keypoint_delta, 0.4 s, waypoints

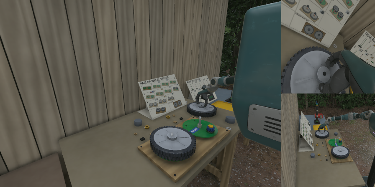R 462 436 1008, 0 100 0, -38 0 92, 57, tips 15 10 125, 24 82 125, 6 83 126, -10 41 66, -22 39 60. Base. Camera 501, -2 31 95, 100 5 0

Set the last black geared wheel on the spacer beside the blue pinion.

R500510500495500512505500489t500506500i500492500m500491500r500500499l500500500
